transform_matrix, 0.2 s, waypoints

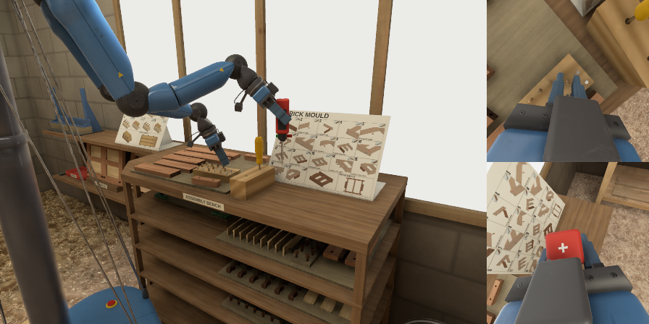R 650 -349 285, 54 -44 -72, -62 -78 1, 46. L 579 -48 81, 38 -19 -91, -46 -89 0, 19. Base. Camera 32 -1132 455, 48 82 -30, 86 -51 -3
right matrix: 0.568 -0.622 0.539 0.650 -0.443 -0.783 -0.437 -0.349 0.694 0.009 -0.720 0.285; gripper: 0.046
left matrix: 0.804 -0.461 0.377 0.579 -0.417 -0.888 -0.195 -0.048 0.424 -0.001 -0.905 0.081; gripper: 0.019
base: 0.000 0.000 0.000

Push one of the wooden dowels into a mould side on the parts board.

right matrix: 0.567 -0.622 0.540 0.650 -0.443 -0.783 -0.437 -0.348 0.694 0.009 -0.720 0.287; gripper: 0.037
left matrix: 0.803 -0.461 0.377 0.579 -0.417 -0.888 -0.195 -0.046 0.425 -0.001 -0.905 0.082
